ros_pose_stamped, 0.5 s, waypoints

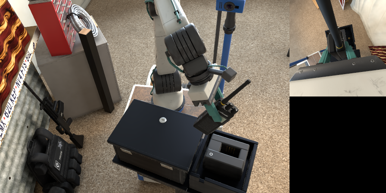R 676 207 1356, 12 44 -89, 97 -22 2, 42. Camera 1169 170 1952, -64 -22 -73, -22 97 -11
pose: {position: {x: 0.6756, y: 0.2066, z: 1.3565}, orientation: {x: -0.759, y: -0.608, z: -0.188, w: 0.139}}
gripper: {position: 0.0417}

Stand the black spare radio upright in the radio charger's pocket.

pose: {position: {x: 0.6766, y: 0.2551, z: 1.3106}, orientation: {x: -0.700, y: -0.558, z: -0.351, w: 0.274}}
gripper: {position: 0.0026}
